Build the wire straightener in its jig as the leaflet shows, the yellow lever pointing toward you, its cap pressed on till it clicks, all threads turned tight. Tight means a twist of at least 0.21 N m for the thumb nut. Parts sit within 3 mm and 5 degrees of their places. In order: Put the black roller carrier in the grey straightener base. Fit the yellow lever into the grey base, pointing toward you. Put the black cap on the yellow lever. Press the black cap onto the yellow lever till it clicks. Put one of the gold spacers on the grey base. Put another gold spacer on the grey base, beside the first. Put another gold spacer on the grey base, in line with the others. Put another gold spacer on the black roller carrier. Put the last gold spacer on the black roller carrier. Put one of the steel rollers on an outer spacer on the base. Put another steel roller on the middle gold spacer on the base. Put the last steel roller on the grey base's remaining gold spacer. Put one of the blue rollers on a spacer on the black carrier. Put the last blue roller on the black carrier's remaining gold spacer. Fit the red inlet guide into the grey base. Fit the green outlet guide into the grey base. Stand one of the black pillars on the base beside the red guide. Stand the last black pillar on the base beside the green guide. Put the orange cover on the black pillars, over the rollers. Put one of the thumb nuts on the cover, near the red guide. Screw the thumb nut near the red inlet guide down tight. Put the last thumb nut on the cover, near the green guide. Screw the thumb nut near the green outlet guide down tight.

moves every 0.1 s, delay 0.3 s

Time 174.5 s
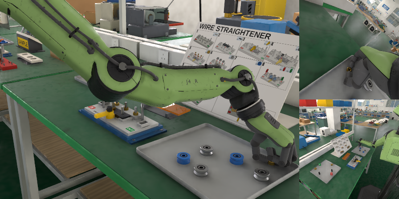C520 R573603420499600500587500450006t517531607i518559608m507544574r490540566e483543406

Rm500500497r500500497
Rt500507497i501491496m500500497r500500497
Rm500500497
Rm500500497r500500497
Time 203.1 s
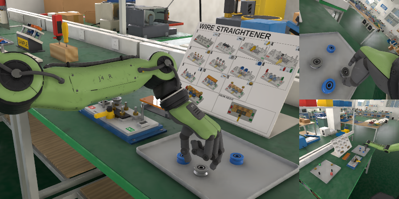C520 R529594411500600500587500450027t515518624i515577626m506543574r490540566e442541388

hold
hold
Rt500504500i500496500
Ri500495500
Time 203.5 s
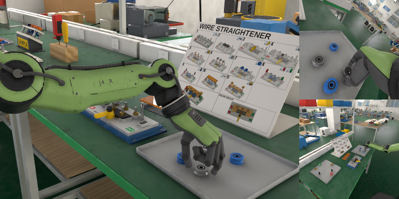C520 R530597411500600500588500453027t515518624i515576626m506543574r490540566e442541389

Rt500504500i500495500
Rt500503500i500495500
Rt500503500i500495500
Rt500503500i500495500
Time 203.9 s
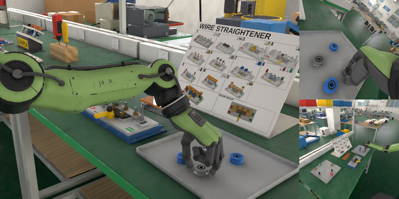C520 R530597411500600500588500453022t516521624i515573626m506543574r490540566e442541389

Rt500503500i500494500
Rt499500500i500499499
Rt500505499i501493498m500500499
Rt501512497i502487496m500500497r500500497
Rt501517495i502483495
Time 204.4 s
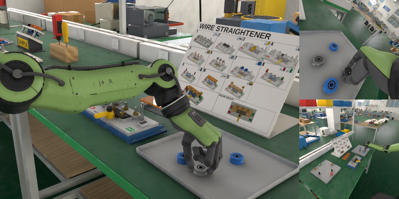C520 R530597411500600500588500453017t516524624i515568626m506543574r490540566e442541388

Rt501517496m500500497
Rm500500497r500500497
Rm500500497
Rm500500497r500500497
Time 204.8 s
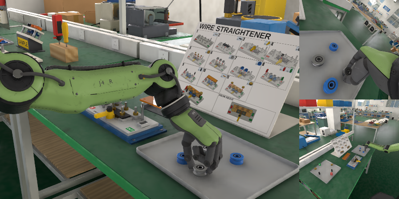C520 R530597411500600500588500453015t516525624i516566625m506543572r490541563e442541388

R500497500
R500486501499499499500m500500497r500501497
R500473502497498499500
R501461509496494499500m500500497r500501498
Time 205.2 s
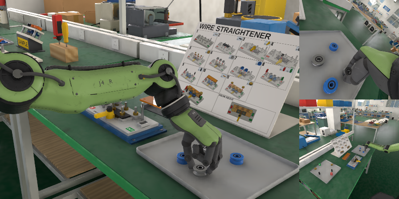C520 R530597411500600500588500453014t515525624i515566625m507543568r490541560e442541388

R500455516496491499500
R496456525497489499500m500501498r500501498
R489463531498488499500
R480477537499486500500
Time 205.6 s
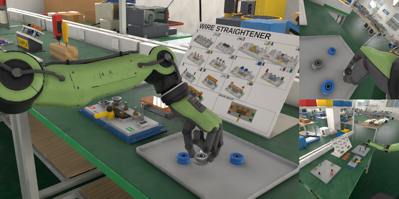C520 R530590412501600497589498455014t515525624i515566625m507543566r490541558e442540387

R472490541500485501500
R468498543501485502500
R467500543502484502500
R468500543502484502500
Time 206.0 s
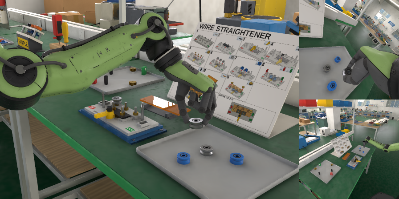C520 R526572425504600493596495473015t515525624i515566625m507544563r489543556e443540389

R468500543502484502500
R470500543502483502500
R470500542502483501500
R471499542502483501500
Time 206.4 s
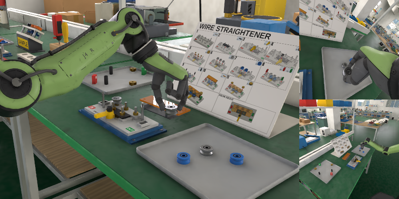C520 R513572442503600495600497495015t515525624i515566625m507544563r489543556e437546395

R471499542501484502500
R472499543501484502500
R473500544501484502500
R472502544502483501500
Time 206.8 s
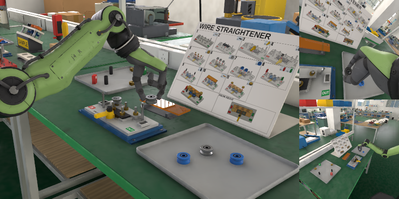C520 R501572460502600498598498519015t515525624i515566625m507544563r489543556e431551403

R473503543502484501500
R478513535501486501500
R484521525500489500500
R491523512500493499500
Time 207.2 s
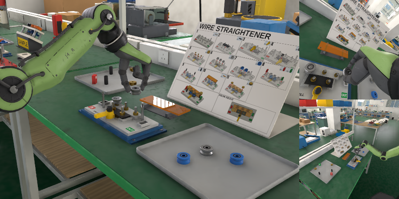C520 R490572478500600500591500542015t515525624i515566625m507544563r489543556e425553415

R496519504500496499500
R498511501
hold
hold
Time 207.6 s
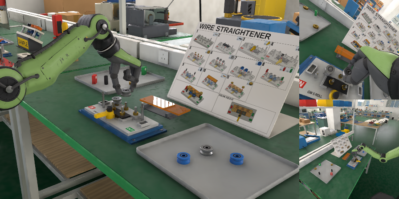C520 R484579489500600500583500556015t515525624i515566625m507544563r489543555e419554421

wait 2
R500501500
R501503500499500500500
R500504500
R500504500
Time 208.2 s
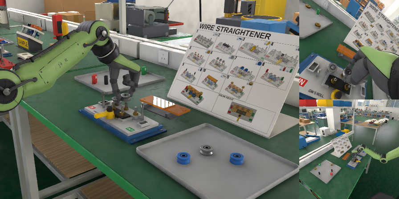C520 R483582489500600500582500558015t515525624i515566625m507544563r489543555e418555421

R500505500500500500500
R500505500
R500504500
R500504500
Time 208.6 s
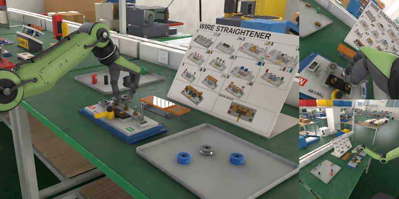C520 R483584489500600500582501558015t515525624i515566625m507544563r489543555e418555421

R499504500
R499505500500499500500
R500505500
R500505500
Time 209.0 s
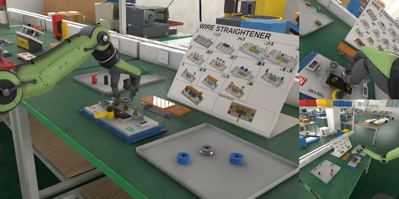C520 R484585489500600500582501558015t515525624i515566625m507544563r489543555e418555421

hold
hold
hold
Rt501508498i501492498
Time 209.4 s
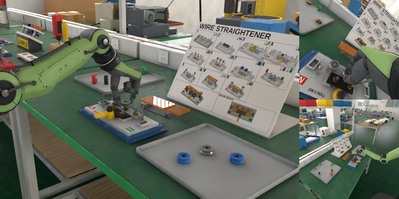C520 R484588489500600499581500558015t515525624i515566625m507544563r489543555e417555420

R500498500t500499500i500499500
Rt500498500i500501500
Rt500498500i500503500
Rt500497500i500503500
hold
R500498499t500499500i500503500m500499504r500499503
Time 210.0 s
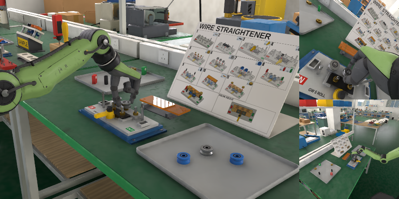C520 R484588489500600499581500558018t515523624i515567625m507544563r489543555e417555420

R500487499500501500500m500499507r500499505
R502476497501503500500m500499507r500500506
R511471488501507500500m500500506r500499506
R522475476500512500500m500500504r500499505
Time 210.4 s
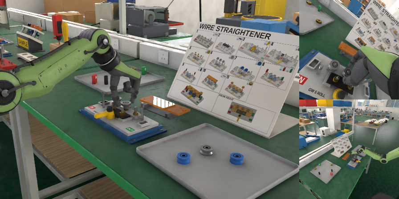C520 R484587489500600499581500558021t515521624i515570625m507544563r489542556e417555420

R531485467499515500500
R536495463499516499500r500499502
R537500462499516499500m500501501
R538500462498515499500
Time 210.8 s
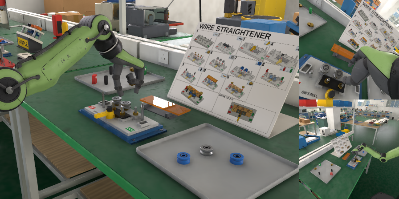C520 R486578486500600500585500552021t515521624i515572625m507543572r490541563e422553418

R538499462498515499500
R539499462499515499500
R539500462499515498500
R539500462499515499500
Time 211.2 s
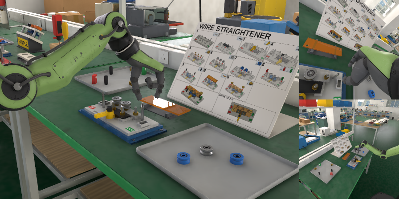C520 R503576468501600498596500529022t515521624i515572625m507544574r490540566e430550410

R538499462499514499500
R537500462500514499500
R534505460500513499500
R530512460500512499500
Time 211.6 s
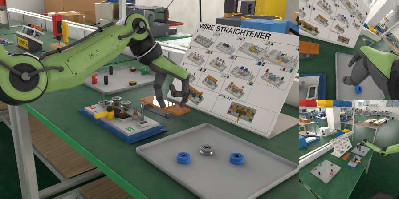C520 R516576454502600497599499510022t515521624i515572625m507544574r490540566e438544404

R519522470501510500500
R508530481502508501500
R502528491502505501500
R500520496502502500500
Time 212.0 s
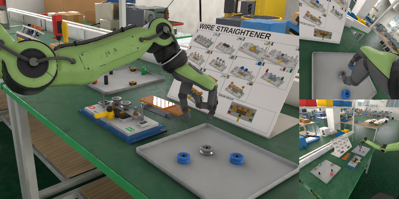C520 R533578436501600496599498488022t515521624i515572625m507544574r490540566e445537401

R499510499
hold
hold
hold
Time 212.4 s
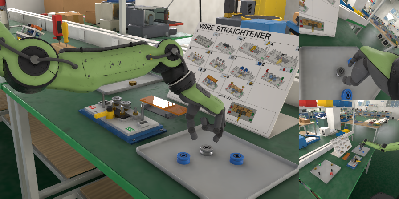C520 R535588431499600499598500481022t515521624i515572625m507544574r490540566e445537401

R503506505500497500500t500496500i500504500
R506512509500494500500
R505516509500494500500
R503516504500495500500
